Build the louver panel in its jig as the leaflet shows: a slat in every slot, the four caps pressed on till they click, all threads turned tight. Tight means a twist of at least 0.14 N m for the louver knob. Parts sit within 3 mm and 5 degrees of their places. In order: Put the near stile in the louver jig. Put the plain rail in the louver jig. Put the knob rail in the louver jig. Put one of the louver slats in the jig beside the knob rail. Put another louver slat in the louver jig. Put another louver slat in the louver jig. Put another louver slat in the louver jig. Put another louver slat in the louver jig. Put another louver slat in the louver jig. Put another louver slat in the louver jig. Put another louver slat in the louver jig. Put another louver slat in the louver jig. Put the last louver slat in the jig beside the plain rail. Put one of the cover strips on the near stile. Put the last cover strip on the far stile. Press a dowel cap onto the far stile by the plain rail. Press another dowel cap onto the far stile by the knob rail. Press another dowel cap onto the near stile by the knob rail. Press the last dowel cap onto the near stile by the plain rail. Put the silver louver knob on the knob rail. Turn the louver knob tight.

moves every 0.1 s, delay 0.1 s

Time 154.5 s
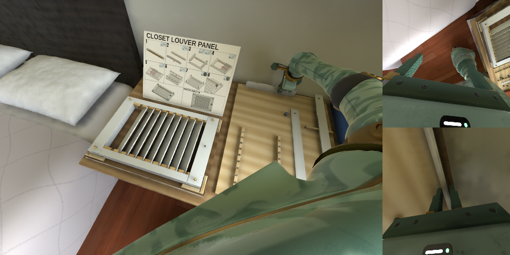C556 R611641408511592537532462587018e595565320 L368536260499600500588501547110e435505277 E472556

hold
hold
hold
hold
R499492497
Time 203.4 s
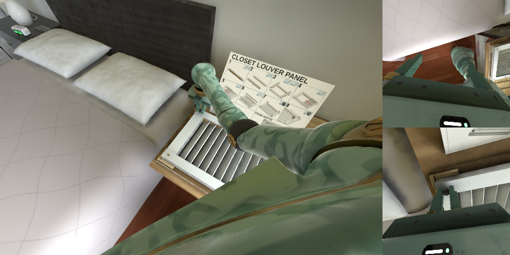C556 R509650377498600499585501447016e537594310 L366536264499600500588501547110e433505278 E472556

R500504500
R500504500
R500505499
R500507499
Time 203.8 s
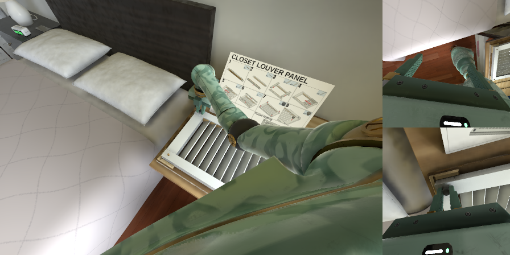C556 R509651378498600500585501447016e537594311 L366536264499600500588501547110e433505278 E472556

R500507499
R500508499
hold
hold
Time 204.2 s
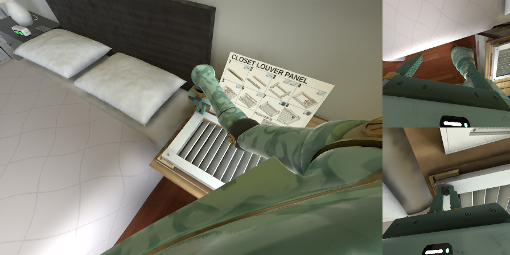C555 R509651378499600500585501447016e537594311 L366537264499600500588501547110e433505279 E472556

R500505499
R500502499
R499499499
R499498499
R499497500
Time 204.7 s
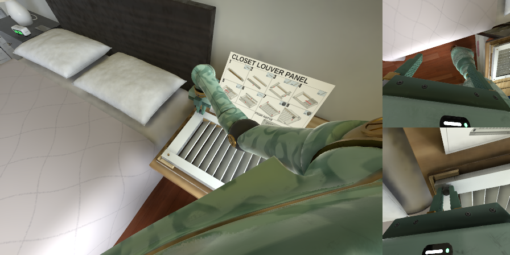C556 R509651377499600499585501447016e537594310 L366536264499600500588501547110e433505278 E472556

hold
hold
hold
R500499499
R500500499500500500512
